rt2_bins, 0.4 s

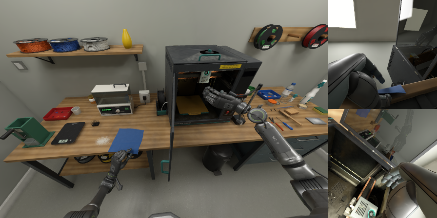R 701 -372 390, 100 1 7, -1 100 0, 93, tips 18 0 148, 25 111 149, 5 111 149, -14 111 145, -33 112 128. L 575 194 -2, 77 -64 -5, -7 0 -100, 17, tips 18 -31 148, 18 -81 149, 8 -52 88, -11 -47 79, -26 -46 71. Camera 139 -9 769, 75 -7 -65, -9 -100 0

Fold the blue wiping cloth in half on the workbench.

0 128 128 128 128 128 128 48 128 128 128 128 128 128 128 128 128 128 128 128 128 128 128 128 128 130 128 128 128 222 128 130 128 128 132 128 128 128 128 128 128 128 128 128 128
